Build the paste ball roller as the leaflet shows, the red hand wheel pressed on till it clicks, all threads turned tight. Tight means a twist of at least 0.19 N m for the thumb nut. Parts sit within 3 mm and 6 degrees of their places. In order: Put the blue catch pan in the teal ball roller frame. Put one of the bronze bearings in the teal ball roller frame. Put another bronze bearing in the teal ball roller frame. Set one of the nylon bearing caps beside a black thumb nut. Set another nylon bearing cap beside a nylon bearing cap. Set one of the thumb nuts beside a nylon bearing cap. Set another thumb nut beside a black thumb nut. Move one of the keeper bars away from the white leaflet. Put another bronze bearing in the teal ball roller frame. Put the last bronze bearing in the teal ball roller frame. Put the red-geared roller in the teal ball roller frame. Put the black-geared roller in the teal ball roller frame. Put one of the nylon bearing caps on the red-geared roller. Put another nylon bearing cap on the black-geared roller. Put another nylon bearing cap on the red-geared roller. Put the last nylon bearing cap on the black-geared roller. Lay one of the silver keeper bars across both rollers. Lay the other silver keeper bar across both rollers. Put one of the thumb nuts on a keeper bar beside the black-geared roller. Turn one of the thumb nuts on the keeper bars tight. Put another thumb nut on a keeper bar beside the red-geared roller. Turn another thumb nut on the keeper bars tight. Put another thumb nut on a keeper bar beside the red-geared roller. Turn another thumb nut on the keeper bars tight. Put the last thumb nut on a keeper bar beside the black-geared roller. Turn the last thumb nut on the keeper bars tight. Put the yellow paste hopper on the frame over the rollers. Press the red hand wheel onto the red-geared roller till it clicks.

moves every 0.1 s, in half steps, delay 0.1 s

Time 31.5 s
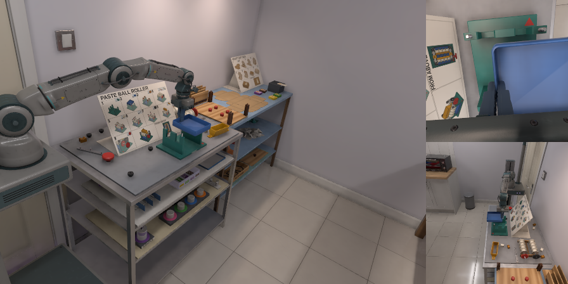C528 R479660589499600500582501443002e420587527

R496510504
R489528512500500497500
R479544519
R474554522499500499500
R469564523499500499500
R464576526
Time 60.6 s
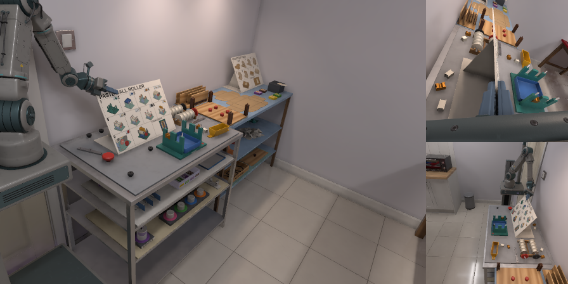C528 R398634592569544558572451452003e344532516

R521498481
R521498481
R518500484501502496500
R515500487500504497500
R508504494
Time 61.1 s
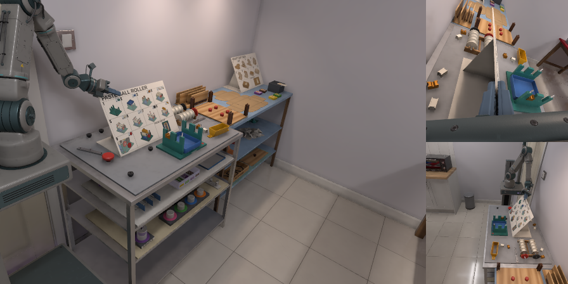C528 R403634588570543557571450450003e347531515

R503506497501500501540
R501506499500500500540
R500502500500500500540
R500500500500500500526
hold
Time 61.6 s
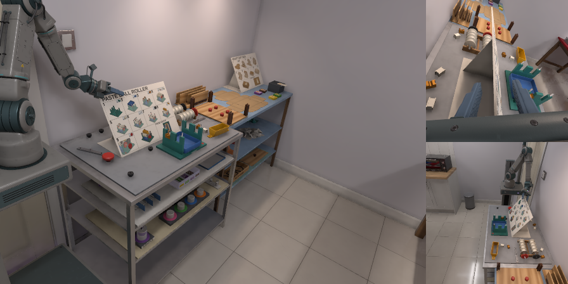C528 R404635588570543557571451450061e347532515

hold
hold
hold
R500482500
R500462500
R499448499
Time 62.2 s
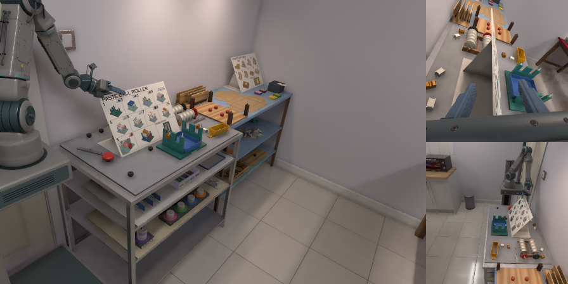C528 R404632588570543557571451450064e347531514

R499444499
R500442500
R500442497
R497440497496498499500
R494444500490496499471
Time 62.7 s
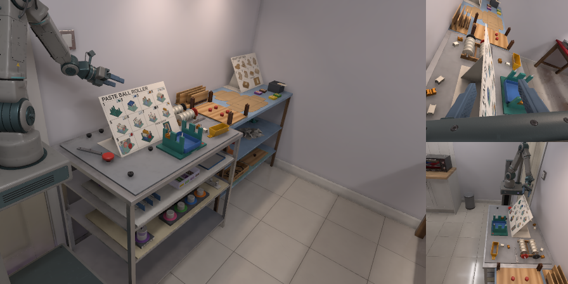C528 R403618587570544557571451450064e348525502

R493460507482492499500
R495478514472486498500
R495492520465482500500
R495500520465482500500
R493504519465480500500
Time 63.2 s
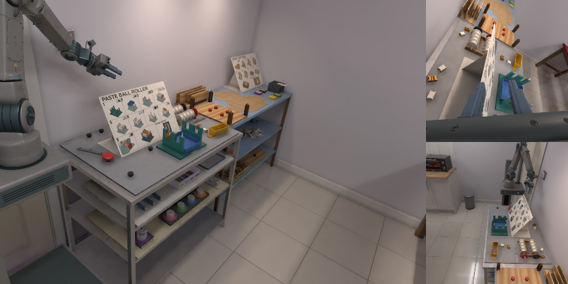C528 R402610590564555553575441470035e349522493

R493506519465478500500
R493506519465478500500
R492506517466478501500
R492504517468476502500
R493504516468474502500
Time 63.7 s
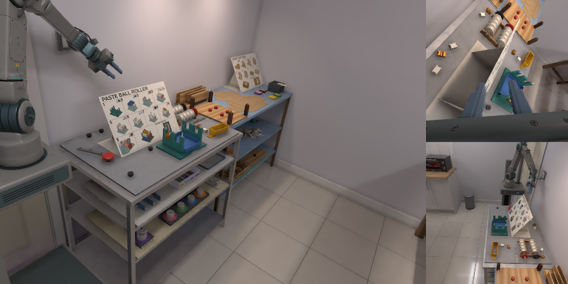C528 R400612595555570545578437503035e351523496

R495504517469474501500
R493504519470472502500
R492504517470472505500
R493504516470472505500
R493504519473470505500
